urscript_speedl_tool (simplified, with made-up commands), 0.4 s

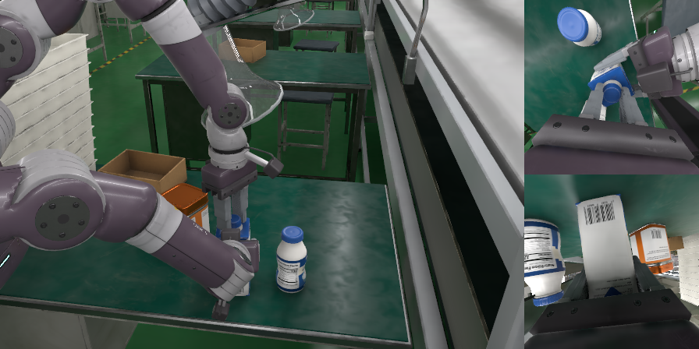R -58 557 723, -2 47 88, -100 -1 -2, 67. L -59 492 721, 0 100 1, -63 0 -77, 31. Camera 653, 0 48 88, 100 0 0

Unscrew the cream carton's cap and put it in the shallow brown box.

right: speedl(in_tool([0.000, 0.000, 0.000, 0.00, 0.00, 0.00]), a=5)
right: rq_move(84)
left: speedl(in_tool([0.000, 0.000, -0.005, 0.01, 0.01, -1.33]), a=5)
left: rq_move(182)
